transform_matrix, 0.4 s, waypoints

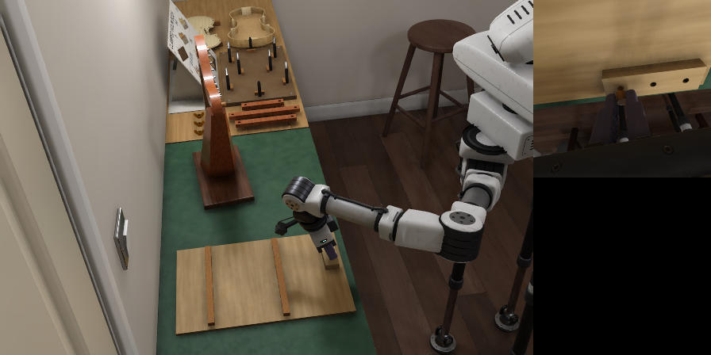R 668 -6 51, -33 5 -94, -12 -99 -1, 11. Camera 1132 997 1166, -23 -75 -62, -94 34 -7
matrix: 0.934 -0.124 -0.334 0.668 -0.115 -0.992 0.047 -0.006 -0.338 -0.005 -0.941 0.051; gripper: 0.011

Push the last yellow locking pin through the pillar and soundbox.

matrix: 0.934 -0.124 -0.334 0.668 -0.115 -0.992 0.047 -0.005 -0.337 -0.006 -0.941 0.106; gripper: 0.000
